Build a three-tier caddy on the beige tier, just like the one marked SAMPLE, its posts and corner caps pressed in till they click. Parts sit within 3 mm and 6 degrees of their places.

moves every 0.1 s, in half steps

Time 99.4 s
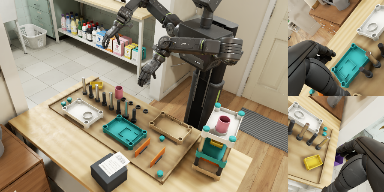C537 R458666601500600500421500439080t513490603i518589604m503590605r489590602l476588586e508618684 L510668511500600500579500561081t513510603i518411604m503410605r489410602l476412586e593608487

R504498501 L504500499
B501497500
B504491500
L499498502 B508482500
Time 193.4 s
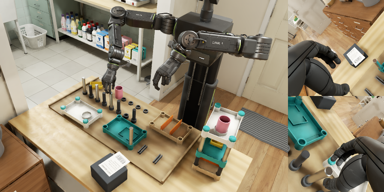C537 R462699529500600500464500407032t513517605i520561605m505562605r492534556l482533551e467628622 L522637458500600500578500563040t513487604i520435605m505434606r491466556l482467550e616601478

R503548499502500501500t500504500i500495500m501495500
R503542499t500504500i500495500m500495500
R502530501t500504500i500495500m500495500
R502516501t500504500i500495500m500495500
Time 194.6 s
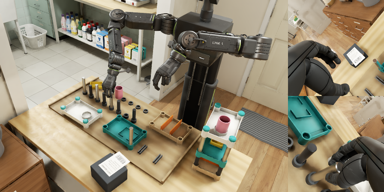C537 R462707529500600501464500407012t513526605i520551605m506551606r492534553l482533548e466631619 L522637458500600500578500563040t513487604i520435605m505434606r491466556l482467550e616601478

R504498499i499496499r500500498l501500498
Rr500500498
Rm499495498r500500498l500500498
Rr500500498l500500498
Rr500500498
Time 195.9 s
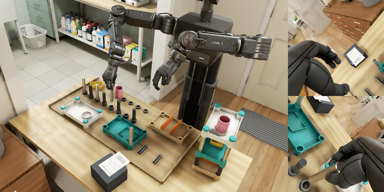C537 R465689526500600500464500407012t513526604i520550605m505551605r491535547l482535543e467626621 L522637458500600500578500563040t513487604i520435605m505434606r491466556l482467550e616601478

R558402440m500494498r500501499e499456441
R572424423e500454420
R583446412
R588466407
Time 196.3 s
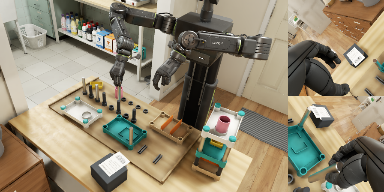C537 R477676513500600501464500407012t513526604i520550605m505551605r491536547l482535543e467618609 L522637458500600500578500563040t513487604i520435605m505434606r491466556l482467550e616601478

R590482404
R592496402e525484376
R592508402e534492374
R592516402e542500377
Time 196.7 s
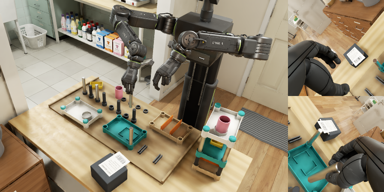C537 R493676495500600501464501407012t513526604i520550605m505551605r491536547l482535543e471615587 L522637458500600500578500563040t513487604i520435605m505434606r491466556l482467550e616600478

R589526405e549510379
R586534409
R574538424
R555538443
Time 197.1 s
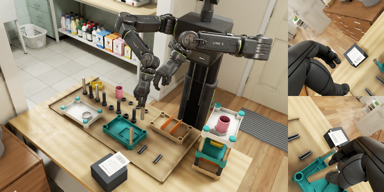C537 R507682479500600501464501407012t513526604i520550605m505551605r491536547l482535543e480617567 L522637457500600500578500563040t513487604i520435605m505434606r491466556l482467550e617600478

R534530467
R515518486
hold
hold
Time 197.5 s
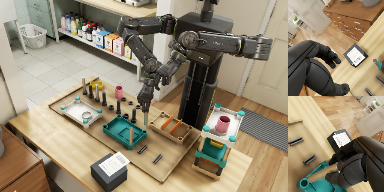C537 R510685476500600500464500407012t513526604i520550605m505551605r491536547l482535543e483620562 L522637457500600500578500563040t513487604i520435605m505434606r491466556l482467550e617600478

R499500502498500499500
hold
R499498502t500512497m500495498
R501508504499500502500
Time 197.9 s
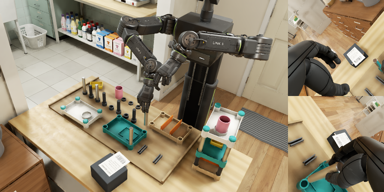C537 R510685476500600500464500407012t513526605i520550605m505551605r491536547l482535543e483620562 L522637457500600500578500563040t513487604i520435605m505434606r491466556l482467550e617600478

R499528508498500506500
R499548508e503522492
R500558506e503530491
R501554504e503532491
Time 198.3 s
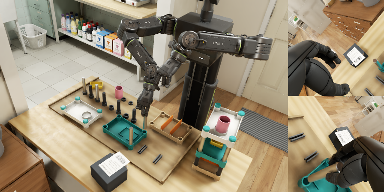C537 R510694477498600499464498407012t513526605i520550605m505551605r491536547l482535543e483624561 L522637457500600500578500563040t513487604i520435605m505434606r491466556l482467550e617601478

R501542503e506526489
R501526503
R501516503
R501510503
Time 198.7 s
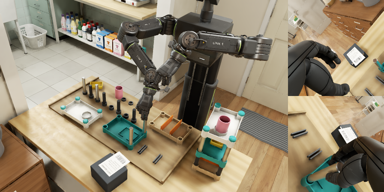C537 R510699477498600499464498407012t513526605i520550605m505551605r491536547l482535543e483627560 L522637457500600500578500563040t513487604i520435605m505434606r491466556l482467550e617601478

R501512503
R501514503
R499516502
R499514502
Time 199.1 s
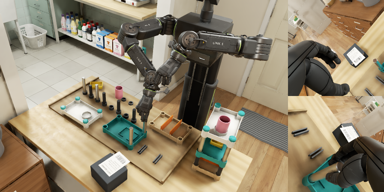C537 R510702477498600499464498407012t513526605i520550605m505551605r491536547l482535543e483629560 L522637457500600500578500563040t513487604i520435605m505434606r491466556l482467550e617601478

hold
hold
R501510503t500508497i500496499m500495498
R499520502501500498500t500503499i500499499m500498499
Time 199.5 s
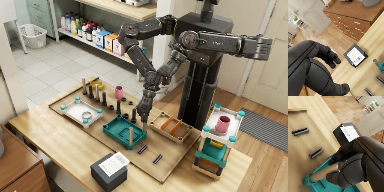C537 R510702477498600499464498407012t512526604i520550605m506551605r491536547l482535543e483630560 L523637458500600500578500563040t513487604i520435605m505434606r491466556l482467550e617601478

R498534499501500496500t500499500i500501500m500501500
R498546499501500496500t500499500i500502500m500502500
R499548496t500498500i500502500m500502500
R499542496t500498500i500503500m500502500
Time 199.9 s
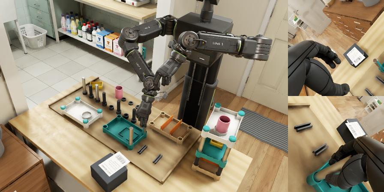C537 R509710476500600500464500407016t512524604i520552605m506553605r491536547l482535543e484634559 L522637457500600500578500563040t513487604i520435605m505434606r491466556l482467550e616601478

R501536496t500495500i500506500m500506500r500499501l500499501e513520487
R500532500t500491500i500511500m500511500l500500502
R500528500t500488500i500514500m500514500r500499505l500499503
R500530500r500499504l501498504
